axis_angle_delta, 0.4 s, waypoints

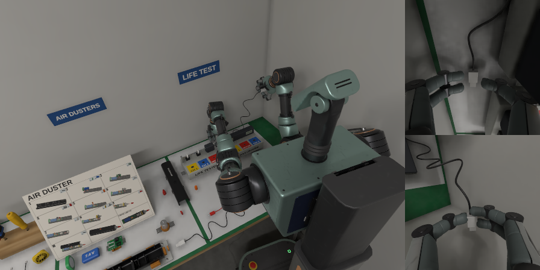R 656 -160 1066, 72 4 -69, 69 10 72, 7, tips 0 -15 130, 12 4 131, -12 13 130. L 638 134 817, -1 14 -99, -100 -10 0, 27, tips 0 23 130, 12 -21 131, -12 -21 131. Base. Camera -309 385 1731, 74 -15 -65, -29 -95 -12

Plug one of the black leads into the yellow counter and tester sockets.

right position: 0.0 0.0 0.0; gripper: 0.0; thumb: 0.0 1.1 -0.6; index: 0.0 -1.0 -0.6; middle: 0.0 -0.9 -0.5
left position: -0.1 -0.6 -1.7; rotation: 0.01 0.06 -1.00 2.7; gripper: 2.0; thumb: 0.0 -0.4 0.0; index: 0.0 0.5 0.0; middle: 0.0 0.5 0.0
base: 0.0 0.0 0.0
